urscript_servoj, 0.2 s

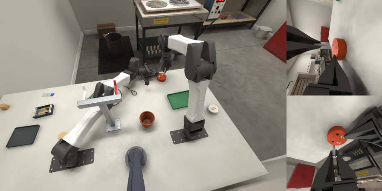R joints 4 26 82 55 106 37, 485 -289 899, 30 -25 -92, 58 81 -3, 13. L joints 39 86 23 0 45 74, 502 -245 850, 8 -97 -23, 2 24 -97, 0. Camera -88 -15 1456, 58 -12 -81, -21 -98 0
servoj([0.0738, 0.4552, 1.4294, 0.9640, 1.8459, 0.6480]) # right
rq_move(212) # right
servoj([0.6731, 1.5079, 0.4063, -0.0051, 0.7834, 1.2912]) # left
rq_move(255) # left

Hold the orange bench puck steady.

servoj([0.0734, 0.4464, 1.4471, 0.9453, 1.8238, 0.5969]) # right
rq_move(246) # right
